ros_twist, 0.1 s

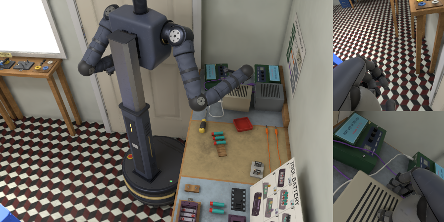R 310 -445 155, -4 10 -99, 91 41 1, 43, tips 16 35 125, 20 92 127, 4 93 127, -12 100 123, -28 105 101. L 94 394 83, 28 31 -91, 74 -67 0, 11, tips 17 -28 106, 18 -66 108, 7 -43 74, -10 -40 66, -21 -39 60. Base. Camera -1010 -1028 1311, 55 48 -68, 60 -79 -7

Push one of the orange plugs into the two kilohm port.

right_twist: {linear: {x: 0.000, y: 0.000, z: 0.000}, angular: {x: 0.00, y: 0.00, z: 0.00}}
right_gripper: {position: 0.000}
right_thumb: {thumb_x: 0.006, thumb_y: 0.038, thumb_z: -0.046}
right_index: {index_x: -0.004, index_y: -0.067, index_z: -0.033}
right_middle: {middle_x: 0.001, middle_y: -0.015, middle_z: 0.001}
right_ring: {ring_x: 0.000, ring_y: 0.000, ring_z: 0.000}
right_little: {little_x: 0.000, little_y: 0.000, little_z: 0.000}
left_twist: {linear: {x: 0.000, y: 0.000, z: 0.000}, angular: {x: 0.00, y: 0.00, z: 0.00}}
left_gripper: {position: 0.012}
left_thumb: {thumb_x: 0.000, thumb_y: 0.000, thumb_z: 0.000}
left_index: {index_x: 0.000, index_y: 0.000, index_z: 0.000}
left_middle: {middle_x: 0.000, middle_y: 0.000, middle_z: 0.000}
left_ring: {ring_x: 0.000, ring_y: 0.000, ring_z: 0.000}
left_little: {little_x: 0.000, little_y: 0.000, little_z: 0.000}
cmd_vel: {linear: {x: 0.002, y: 0.000}, angular: {z: 0.01}}
